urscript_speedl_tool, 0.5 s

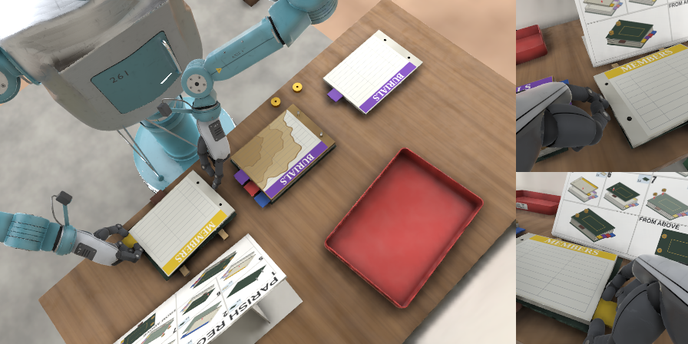R -382 876 156, 41 82 39, 69 -1 -72, 15, tips 16 26 106, 18 68 108, 6 45 62. L -216 860 329, -44 87 -23, -69 -16 70, 0, tips 33 -78 94, 35 -102 123, 5 -40 64. Base. Camera 1711, -10 94 34, 99 10 0

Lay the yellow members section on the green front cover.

speedl(in_tool([0.000, 0.000, 0.000, 0.00, 0.00, 0.00]), a=5) # right
rq_move(201) # right
set_thumb([-0.005, -0.029, 0.008]) # right
set_index([-0.003, 0.028, 0.009]) # right
set_middle([0.000, 0.000, 0.000]) # right
speedl(in_tool([-0.001, 0.000, -0.001, 0.00, 0.00, 0.00]), a=5) # left
rq_move(255) # left
set_thumb([0.000, 0.000, 0.000]) # left
set_index([-0.007, -0.013, -0.003]) # left
set_middle([0.000, 0.000, 0.000]) # left
set_base([0.000, 0.000, 0.000])
